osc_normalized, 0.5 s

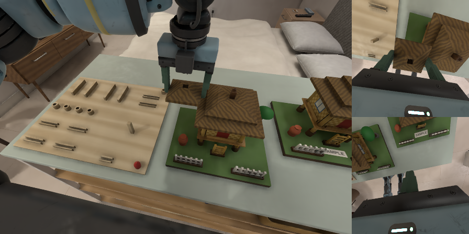R 418 -348 281, -1 0 -100, -1 -100 0, 0. L 487 50 208, 0 1 -100, -1 -100 -1, 81. Base. Head 12 51. Camera 197 15 460, 61 13 -78, 20 -98 0

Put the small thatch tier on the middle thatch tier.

[0.000, 0.000, 0.000, 0.000, 0.000, 0.000, 1.00, 0.115, -0.589, 0.167, 0.002, 0.005, 0.005, -0.29, 0.000, 0.000, 0.000, 0.000, 0.000]
